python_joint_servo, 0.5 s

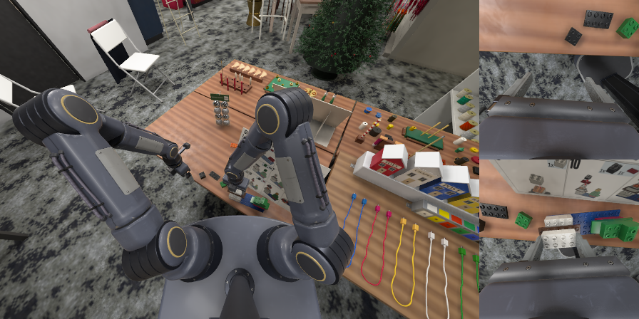R joints -37 61 -5 114 -37 21 94, 332 16 89, 0 0 -100, -39 -92 0, 62. L joints 15 40 -1 115 -45 27 -11, 401 283 111, 0 0 -100, -59 -81 0, 107. Torso joints 576. Base. Head 0 58. Camera 42 1 835, 53 0 -85, 0 -100 0
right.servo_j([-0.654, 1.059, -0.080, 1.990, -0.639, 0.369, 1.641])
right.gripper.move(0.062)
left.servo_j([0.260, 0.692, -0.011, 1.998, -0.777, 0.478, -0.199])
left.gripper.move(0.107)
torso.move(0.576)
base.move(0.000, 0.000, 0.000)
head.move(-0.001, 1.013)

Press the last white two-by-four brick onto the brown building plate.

right.servo_j([-0.655, 1.076, -0.091, 1.988, -0.643, 0.350, 1.643])
right.gripper.move(0.052)
head.move(0.000, 1.011)
